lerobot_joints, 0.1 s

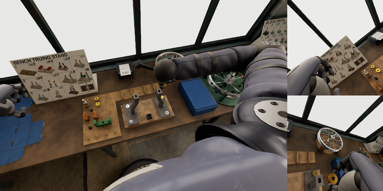R joints 66 63 -84 136 39 -107 120, 409 -289 291, 0 0 -100, 63 -78 0, 12, tips 15 27 124, 16 64 125, 7 45 63, -10 43 56, -22 42 51. L joints 84 74 -89 130 47 -53 55, 501 239 378, 20 -6 -98, -95 25 -21, 21, tips 17 -22 106, 17 -72 108, 6 -43 74, -10 -40 66, -21 -39 60. Torso joints 825. Base. Head -27 57. Camera 113 -32 773, 49 -25 -84, -45 -89 0
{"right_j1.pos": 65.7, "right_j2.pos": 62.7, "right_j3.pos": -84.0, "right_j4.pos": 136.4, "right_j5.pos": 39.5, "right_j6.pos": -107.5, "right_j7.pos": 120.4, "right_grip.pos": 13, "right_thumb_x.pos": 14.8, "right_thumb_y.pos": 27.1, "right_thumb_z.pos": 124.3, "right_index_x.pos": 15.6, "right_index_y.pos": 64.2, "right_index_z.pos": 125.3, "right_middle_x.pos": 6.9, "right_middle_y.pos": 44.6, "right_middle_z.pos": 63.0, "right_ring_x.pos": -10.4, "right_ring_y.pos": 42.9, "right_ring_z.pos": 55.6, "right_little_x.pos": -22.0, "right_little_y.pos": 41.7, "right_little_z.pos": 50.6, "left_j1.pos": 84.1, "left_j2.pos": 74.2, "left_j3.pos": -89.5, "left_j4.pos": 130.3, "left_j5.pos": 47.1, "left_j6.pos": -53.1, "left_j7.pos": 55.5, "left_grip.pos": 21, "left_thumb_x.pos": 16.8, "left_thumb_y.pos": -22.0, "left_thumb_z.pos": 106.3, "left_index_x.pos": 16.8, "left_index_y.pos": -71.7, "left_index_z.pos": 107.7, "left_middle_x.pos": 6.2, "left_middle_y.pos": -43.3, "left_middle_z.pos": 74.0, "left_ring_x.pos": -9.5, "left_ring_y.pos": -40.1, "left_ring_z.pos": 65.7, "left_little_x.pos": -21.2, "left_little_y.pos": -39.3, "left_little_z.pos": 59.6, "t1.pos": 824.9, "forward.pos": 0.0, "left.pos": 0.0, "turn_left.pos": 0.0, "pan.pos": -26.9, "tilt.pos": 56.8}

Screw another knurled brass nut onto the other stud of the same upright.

{"right_j1.pos": 59.4, "right_j2.pos": 67.0, "right_j3.pos": -87.4, "right_j4.pos": 139.0, "right_j5.pos": 33.1, "right_j6.pos": -104.8, "right_j7.pos": 124.4, "right_grip.pos": 0, "right_thumb_x.pos": 16.8, "right_thumb_y.pos": 39.1, "right_thumb_z.pos": 121.3, "right_index_x.pos": 16.3, "right_index_y.pos": 53.8, "right_index_z.pos": 122.5, "right_middle_x.pos": 6.9, "right_middle_y.pos": 44.7, "right_middle_z.pos": 63.0, "right_ring_x.pos": -10.6, "right_ring_y.pos": 43.1, "right_ring_z.pos": 55.2, "right_little_x.pos": -21.3, "right_little_y.pos": 40.8, "right_little_z.pos": 51.2, "left_j1.pos": 84.1, "left_j2.pos": 74.1, "left_j3.pos": -89.5, "left_j4.pos": 130.2, "left_j5.pos": 47.1, "left_j6.pos": -53.1, "left_j7.pos": 55.4, "left_grip.pos": 21, "left_thumb_x.pos": 16.0, "left_thumb_y.pos": -22.6, "left_thumb_z.pos": 106.4, "left_index_x.pos": 16.8, "left_index_y.pos": -71.8, "left_index_z.pos": 107.6, "left_middle_x.pos": 6.3, "left_middle_y.pos": -43.5, "left_middle_z.pos": 73.6, "left_ring_x.pos": -9.5, "left_ring_y.pos": -40.0, "left_ring_z.pos": 65.7, "left_little_x.pos": -21.1, "left_little_y.pos": -39.4, "left_little_z.pos": 59.7, "t1.pos": 824.9, "forward.pos": 0.0, "left.pos": 0.0, "turn_left.pos": 0.0, "pan.pos": -26.8, "tilt.pos": 56.8}
